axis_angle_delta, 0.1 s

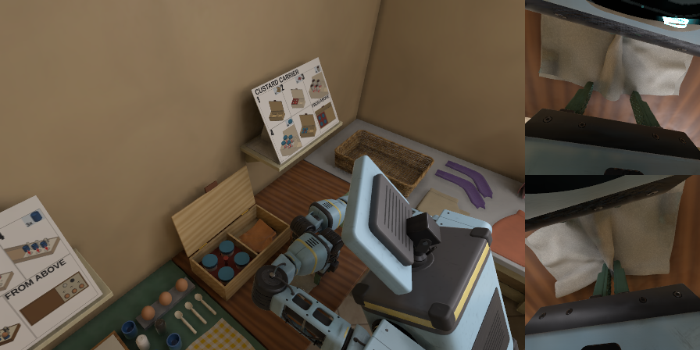R 485 -4 14, -6 0 -100, -1 100 0, 7. L 391 -17 16, 1 1 -100, 1 -100 -1, 67. Base. Camera 82 678 1141, 51 -57 -65, -74 -67 0

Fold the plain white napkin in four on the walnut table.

right position: 0.0 0.0 -0.1; gripper: 0.4
left position: 0.0 -0.1 -0.4
base: 0.0 0.0 0.0
